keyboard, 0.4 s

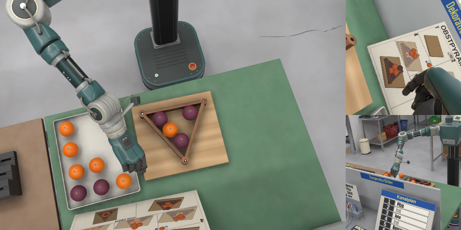R -123 986 91, -8 90 -43, 71 -25 -66, 39, tips 16 10 124, 15 84 126, 7 44 74, -10 41 66, -21 39 60. Base. Camera 1100, 0 97 25, 100 0 0

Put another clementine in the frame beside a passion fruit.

> a33 f26 s36 k1 e4 l2 x1
